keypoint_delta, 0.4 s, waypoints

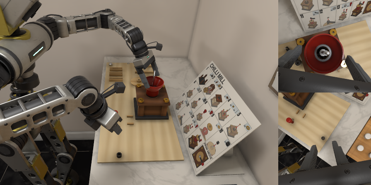R -54 483 480, 30 88 36, 76 0 -65, 38. L 89 518 827, 43 88 -20, -43 0 -90, 108. Camera 706, 3 58 81, 100 -6 0

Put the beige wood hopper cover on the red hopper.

R500500500500500500500500500 L474463530500500499500500499
